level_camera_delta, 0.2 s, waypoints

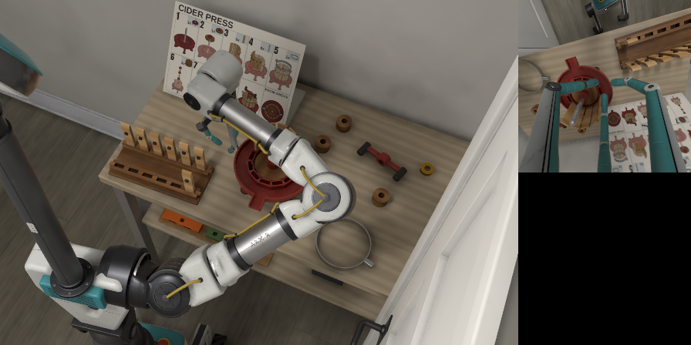R -90 1353 874, 0 100 1, -37 -1 93, 28, tips 0 -20 199, 17 11 200, -18 10 199. Base. Camera 1595, 0 87 50, 100 1 0

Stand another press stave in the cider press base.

R440540490500545501500i500500500m500500500 B500501500
